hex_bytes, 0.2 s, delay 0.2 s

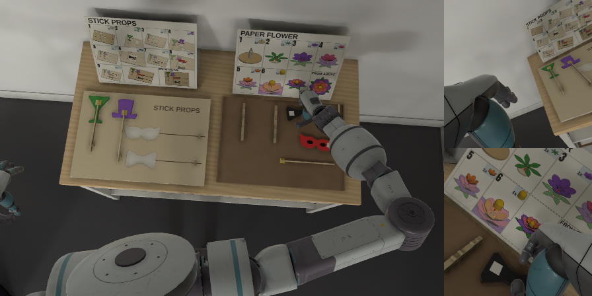R 355 1472 520, -1 100 0, -9 0 100, 18, tips 24 32 134, 25 85 135, 9 54 93. L -658 1233 157, 0 100 0, 13 0 -99, 119, tips 21 14 152, 30 -130 154, 6 -130 154. Base. Camera 1504, 1 97 24, 100 -1 0

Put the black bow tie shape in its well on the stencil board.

802805801800800800D98800800800800800800800800800800800800800800800000800800800800800800800800800800800800
